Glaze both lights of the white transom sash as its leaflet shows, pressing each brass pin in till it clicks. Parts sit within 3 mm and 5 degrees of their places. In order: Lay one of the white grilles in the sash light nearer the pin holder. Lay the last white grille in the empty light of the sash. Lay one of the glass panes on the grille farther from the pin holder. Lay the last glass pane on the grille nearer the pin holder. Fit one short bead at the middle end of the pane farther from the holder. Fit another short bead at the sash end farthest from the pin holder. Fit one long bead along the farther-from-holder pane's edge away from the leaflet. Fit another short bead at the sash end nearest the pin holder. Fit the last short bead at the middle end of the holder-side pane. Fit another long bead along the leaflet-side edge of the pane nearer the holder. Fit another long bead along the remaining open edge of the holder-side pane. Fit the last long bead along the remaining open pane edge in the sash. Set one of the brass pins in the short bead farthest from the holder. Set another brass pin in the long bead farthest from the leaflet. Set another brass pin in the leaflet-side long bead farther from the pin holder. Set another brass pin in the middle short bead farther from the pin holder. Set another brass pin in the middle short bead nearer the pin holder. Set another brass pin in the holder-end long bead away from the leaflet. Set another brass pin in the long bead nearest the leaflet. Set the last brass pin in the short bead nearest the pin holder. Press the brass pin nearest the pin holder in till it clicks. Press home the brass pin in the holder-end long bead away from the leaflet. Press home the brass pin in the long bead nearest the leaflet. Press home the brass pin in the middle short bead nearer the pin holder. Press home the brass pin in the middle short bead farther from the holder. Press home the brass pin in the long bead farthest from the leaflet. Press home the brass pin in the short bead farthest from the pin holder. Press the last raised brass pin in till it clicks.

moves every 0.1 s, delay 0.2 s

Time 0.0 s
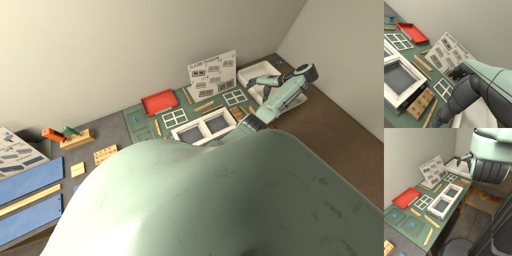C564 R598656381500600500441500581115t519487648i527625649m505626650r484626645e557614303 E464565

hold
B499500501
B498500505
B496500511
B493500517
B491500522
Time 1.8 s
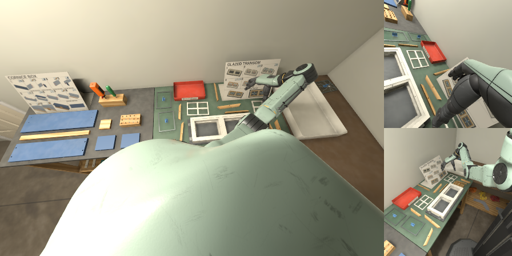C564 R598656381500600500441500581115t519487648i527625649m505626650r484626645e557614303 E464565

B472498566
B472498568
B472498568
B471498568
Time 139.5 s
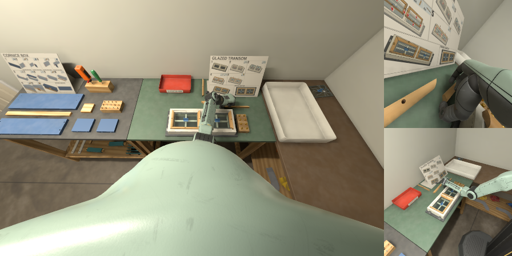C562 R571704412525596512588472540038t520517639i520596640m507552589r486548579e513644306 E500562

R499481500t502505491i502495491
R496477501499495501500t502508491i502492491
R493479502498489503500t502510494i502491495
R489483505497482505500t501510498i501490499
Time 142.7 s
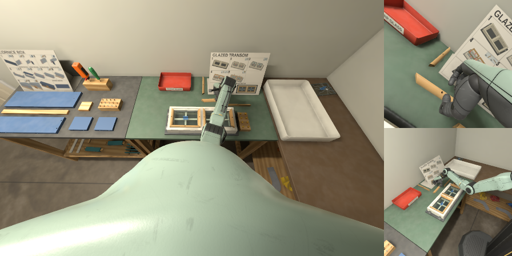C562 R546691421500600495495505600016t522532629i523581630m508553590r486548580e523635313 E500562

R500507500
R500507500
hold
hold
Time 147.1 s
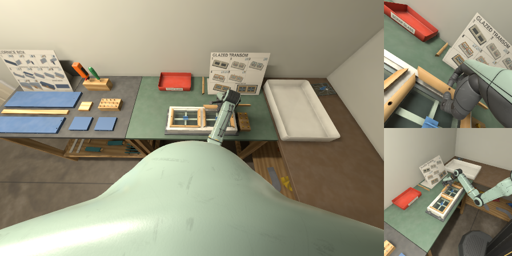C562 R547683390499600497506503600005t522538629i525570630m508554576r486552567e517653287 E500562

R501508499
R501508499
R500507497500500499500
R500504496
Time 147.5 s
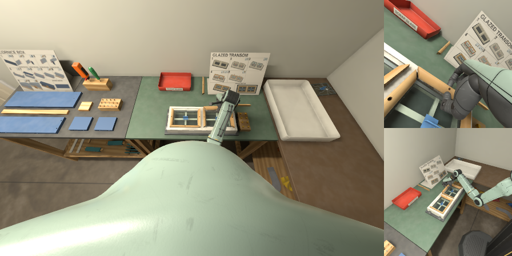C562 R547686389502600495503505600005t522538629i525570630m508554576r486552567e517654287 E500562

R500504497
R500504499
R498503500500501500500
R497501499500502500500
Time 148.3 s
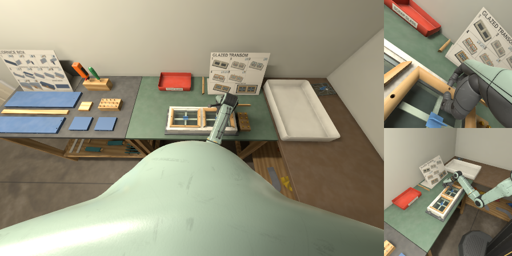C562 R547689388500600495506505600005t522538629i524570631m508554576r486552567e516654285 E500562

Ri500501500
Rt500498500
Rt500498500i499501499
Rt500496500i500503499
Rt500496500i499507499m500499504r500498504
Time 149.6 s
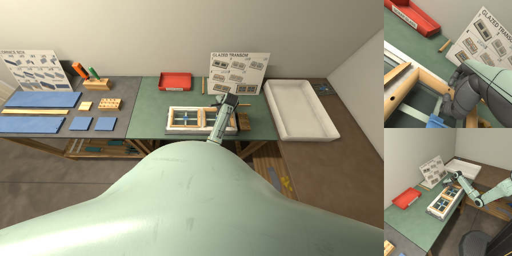C562 R546689389500600495506505600012t522534629i523578630m508552589r486548579e516654286 E500562

R500500500
Rt500502499
hold
hold
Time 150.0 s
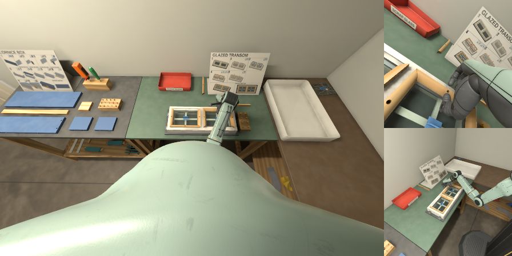C562 R547689390500600495506505600013t522534629i523579630m508553589r486548580e516654287 E500562

R500491500t500499499i500502500
R501483500
R509484504t500498500
R520491509501499500500
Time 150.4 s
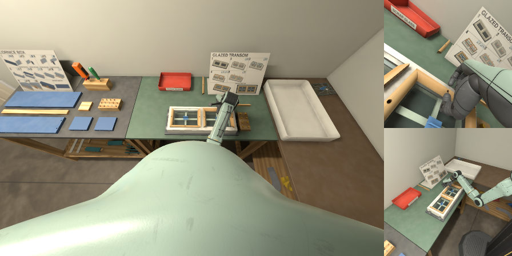C562 R547686390500600496506504600013t522534628i523580630m508553589r486548580e517653288 E500562

R535496516502499500500t500499501
R548500521502499500500
R554504523503499500500
R553506523504499500500
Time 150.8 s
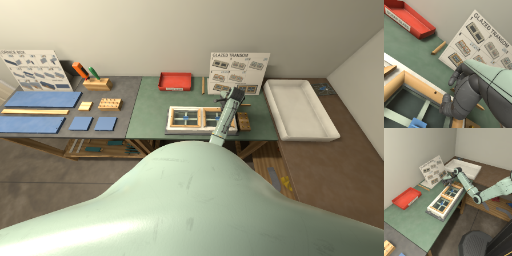C562 R558683395500600497504503600015t522532629i523580630m508553590r486548580e525648295 E500562

R547508520
R540509517503500499500
R535511516503500499500
R528513512
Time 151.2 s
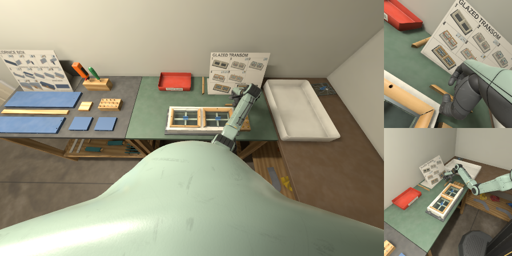C562 R582686406500600501503499600016t522532629i523580630m508553590r486548580e538637304 E500562

R519514508502500499500
R510510504
hold
hold
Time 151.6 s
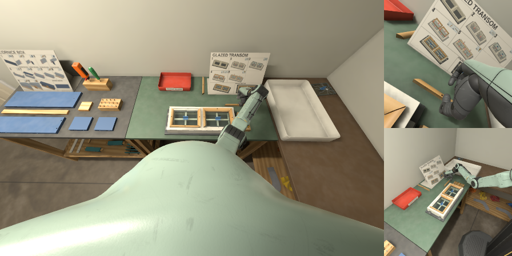C562 R591692409500600503502497600016t522532629i523580630m508553590r486548580e544629308 E500562

hold
hold
hold
R500500501
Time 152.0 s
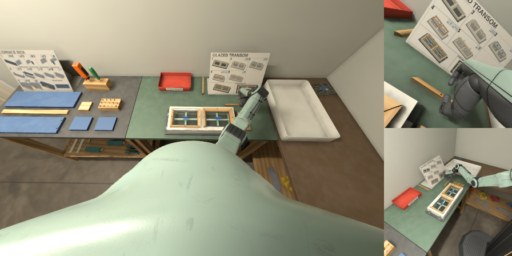C562 R591692409501600503503497600016t522532629i523580630m508553590r486548580e544630308 E500562

hold
hold
hold
R500508500500499501500
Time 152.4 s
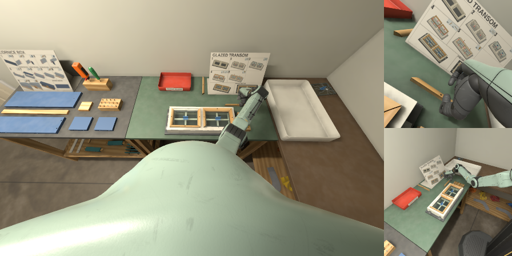C562 R591692410501600503503497600016t522532629i523580630m508553590r486548580e544629308 E500562

R500517500
R500521500
R499520500t500502500i500499500
R500516500t500505500i500495500
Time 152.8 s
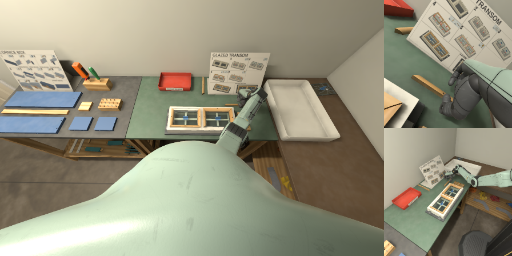C562 R591698410500600503502497600016t522532629i523580630m508553590r486548580e545628309 E500562

R500511500
R500505500i500495500
Ri501495500
Rt500501500i501495500
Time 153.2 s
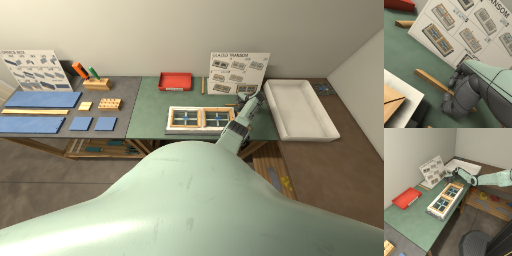C562 R591703410500600503502497600008t522537629i524575630m508553590r486548580e546626311 E500562

Rt500502500i501495500
Rt500503500i500495500
Rt500499500i500499500
R500501499t500501498i500498498m500500499r500500499
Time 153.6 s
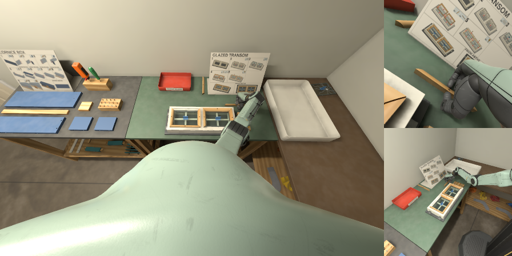C562 R591703410500600503502497600005t522538629i524571631m508553590r486548580e546626310 E500562

Rt501503497i501496497m500499496r500500496
Ri501497498
Rt500504499i500496499m500500496r500500496
Ri501496498m500500496r500500497
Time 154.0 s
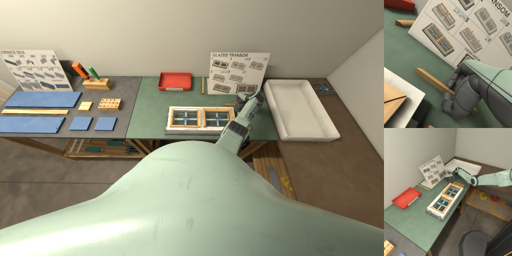C562 R591703410500600503502497600004t523538628i524571630m508552586r486548577e546626310 E500562

Rm500500496r500500497
R500500500i501495498m500500496r500501497
R500496500m500500496r500501497
R499491500
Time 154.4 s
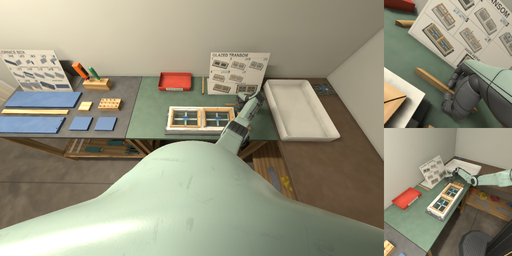C562 R591703410500600503502497600004t522538628i525571630m508552581r486549573e546626310 E500562

R499487500m500500497r500501497
R498483499
R495479493m500501498r500501497
R491477487
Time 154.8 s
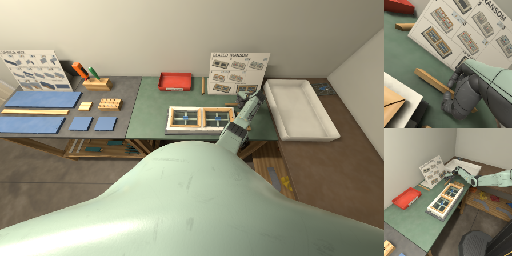C562 R591697409500600503502497600004t522538628i524570631m508552578r486550569e544629309 E500562

R488477484
R484480479500500500500
R480483475
R478485473500500501500
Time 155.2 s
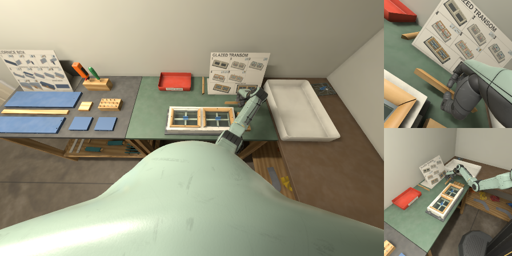C562 R585688402501600504502496600005t522538628i524570631m508553577r486551567e539639301 E500562

R476486470
R473488465
R469490461500499501500
R466492457
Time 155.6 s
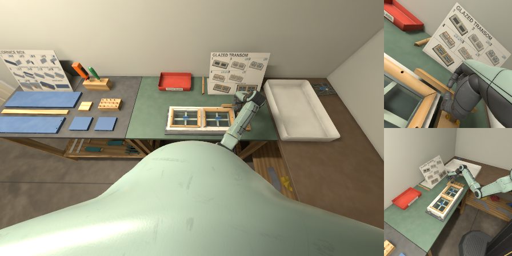C562 R575681389501600505502495600005t522538628i524570631m508553577r486551567e530649289 E500562

R464495454
R463498452
R463502453
R467505457499499502500
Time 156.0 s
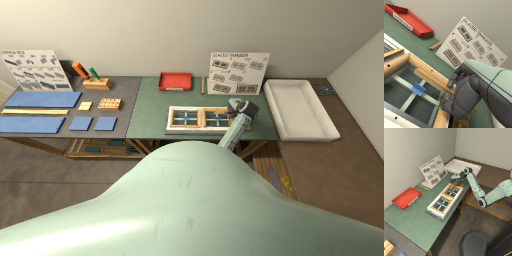C562 R559679369501600506502494600005t522538628i524570631m508553577r486551567e517658272 E500562

R473508465
R482511476
R490511487
R496506495
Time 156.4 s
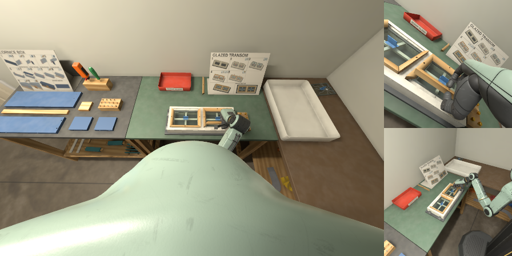C562 R547681354500600506501494600005t522538628i524570631m508553577r486551567e507662258 E500562

hold
hold
R501502501502501499500
R501505501504502498500
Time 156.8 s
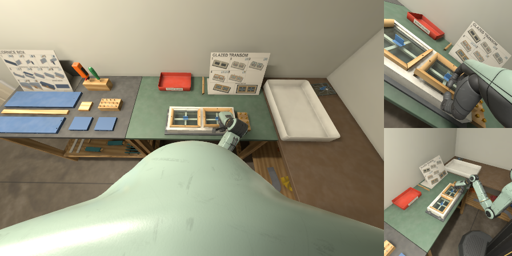C562 R546683353499600505501495600005t522538628i524570631m508553577r486551567e505663256 E500562

R500508500503501498500
R500510500
R500508503
R500504504
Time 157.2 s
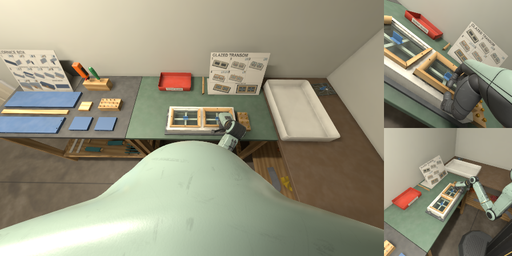C562 R547687354501600509502491600005t522538628i524570631m508553577r486551567e503663253 E500562

R500503503
R500504501
R498503500500499499500
R497501501500498500500
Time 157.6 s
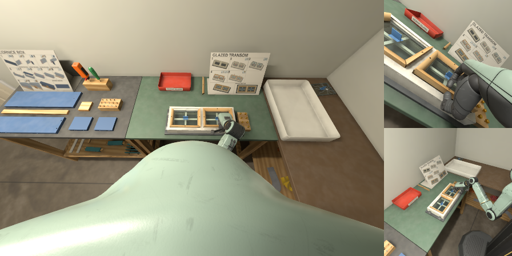C562 R547688355501600509502491600005t522538628i524570631m508553577r486551567e503663253 E500562

R498501501
R500502501500499502500t501503500i501496498m500501499r500501500
R500502500500500502500t500501500i500499499m500500499
Rt500500499i500501500m500499500r500499500
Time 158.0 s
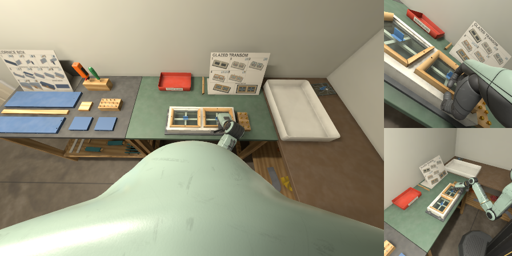C562 R546689355500600509500491600005t522538628i525570631m508554576r486551567e503663254 E500562

Rt500499500m500499501r500499500
Ri500502500
Rt500498500
Rt500496500i499504500
Rt500493501i499506500m500500504r500499503
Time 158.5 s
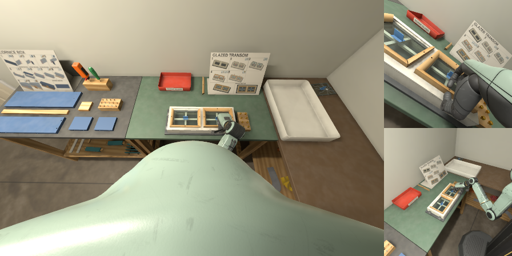C562 R546689355500600509501491600006t522537628i524571631m508553577r486550567e503663254 E500562

Rm500500507r500499506
Rm500500507r500498508
Rt500497501m500500507r500499507
R500500497m500500506r500500506
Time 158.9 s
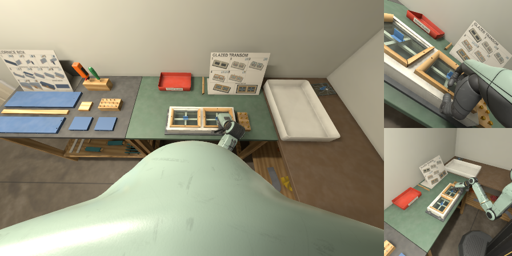C562 R546689355500600509501491600014t522532628i523577631m508553582r486549572e504663254 E500562

R500500493
R500500492t501499501
R500500493m500500501r500500501
Rt500502501
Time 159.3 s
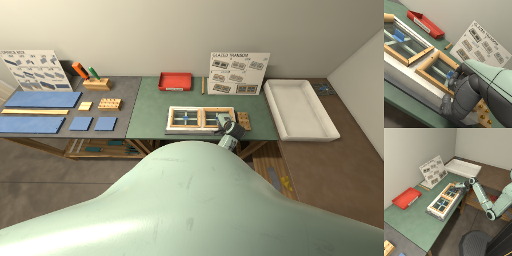C562 R546689353500600509501491600016t522530628i523578631m508553589r486549579e502663252 E500562

R500500501
Rt500502500
hold
Rt500501499
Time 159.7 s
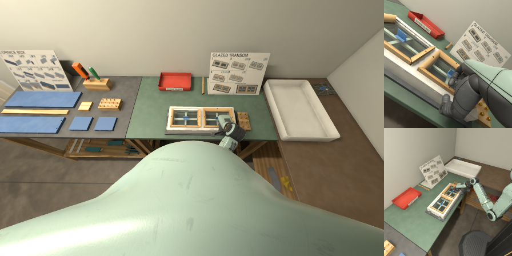C562 R546689352500600509501491600015t522532629i523578631m508552589r486549580e502663252 E500562

hold
R500499500
R500491500t500501500
R500481500t500502500
R500469500
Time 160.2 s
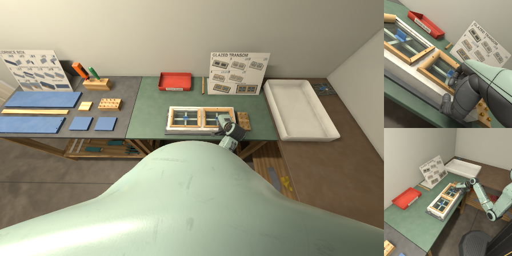C562 R546687352500600509501491600013t523533629i523578631m508552589r486549580e503663252 E500562

R500462500
R500466500
R500476500
R500487501
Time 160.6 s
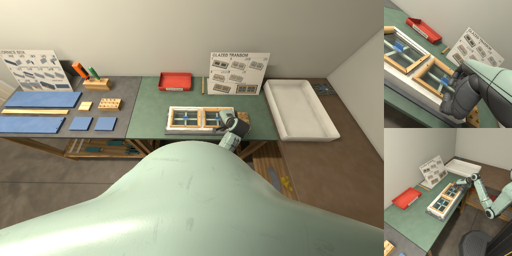C562 R546673352500600509501491600012t523535629i523578631m508552589r486549580e506662257 E500562

hold
hold
hold
Rt500499501i500502502
Rt500492510i497511512
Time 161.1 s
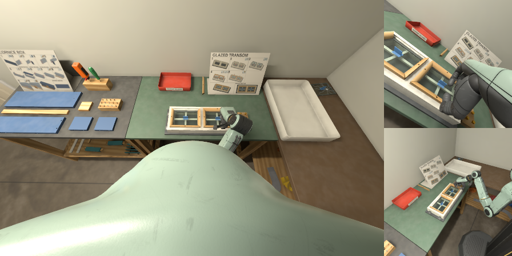C562 R546670352500600509501491600012t523535629i523578631m508552589r486549580e508662259 E500562

Rt501480519i496528519
Rt499463518i497537515
Rt499466510i499532505
Rt498475501i501515499
Rt497488498i500507498
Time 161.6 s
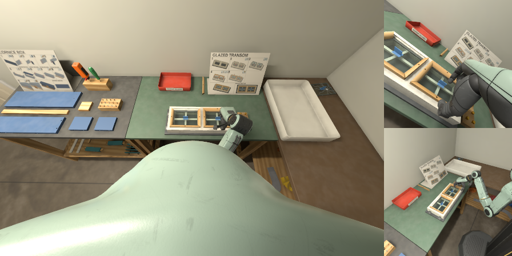C562 R546670352500600509501491600059t522505649i519614651m508553589r486549580e508662259 E500562

Ri500503499
Rt499498499
R499499502500498499500t500504501i500495501
R498498507499496498500t500508501i500491502
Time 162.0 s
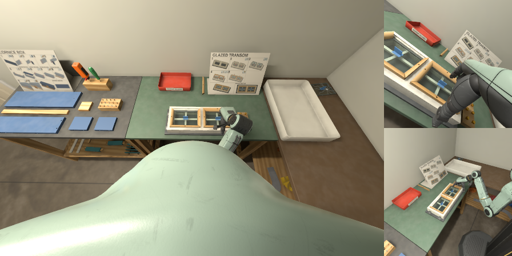C562 R546670352500600509501491600082t520488648i519625648m508553589r486549580e508662259 E500562

R497498513499494497500t500510501i500489501
R496498517498492496500t500511500i500490500
R494499520498490495500t500510500i500490500
R493500524498488494500t500511500i500490500
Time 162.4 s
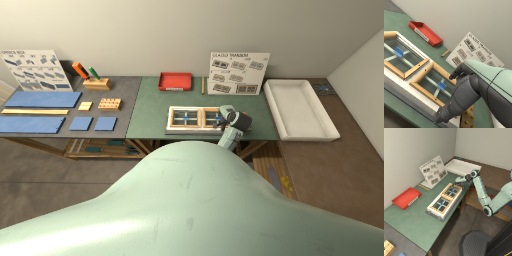C562 R545669356503600508493492599067t520497649i520613650m508553589r486549580e510661264 E500562

R492500527498486493500t500511500i500490500
R492500529498485493500t500511500i500490500
R491502530499485492500t500510500i500490500
R491502530500485492500t500509500i500489500
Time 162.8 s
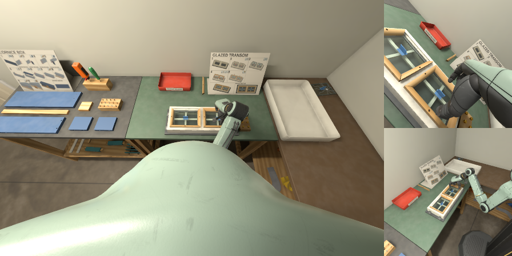C562 R542669367511599505474498596047t520511649i520601650m508553589r486549580e514658275 E500562

R491502530500485492500t500509500i500489500
R491502530500485492500t500509500i501489500
R491503530501484492500t500510500i501489500
R491503529502484492500t499510500i500494500
